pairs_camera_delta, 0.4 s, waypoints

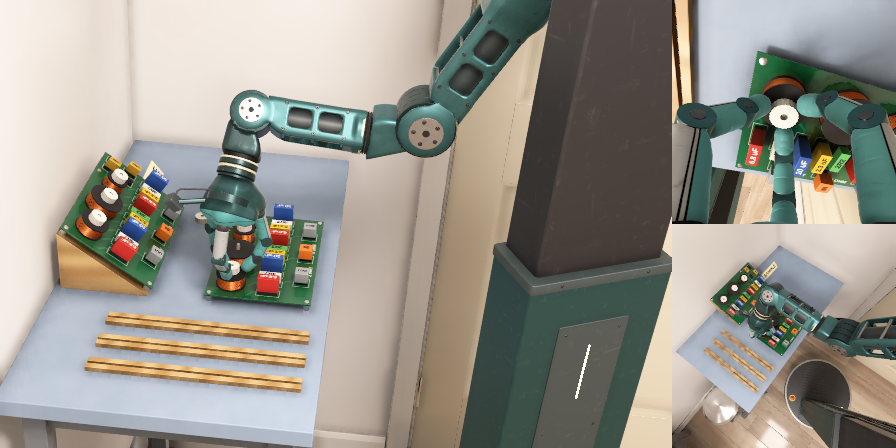R -165 63 1599, -7 85 53, 30 -49 82, 27, tips 0 -22 152, 19 11 152, -19 11 152. Base. Camera 949, 7 -85 -52

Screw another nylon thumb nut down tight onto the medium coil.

position x=-2 y=+0 z=+0 rotation rx=+3.4 ry=-44.1 rz=-27.2 grip=+3 thumb thumb_x=+0 thumb_y=-1 thumb_z=+1 index index_x=+1 index_y=+1 index_z=+1 middle middle_x=-1 middle_y=+1 middle_z=+1
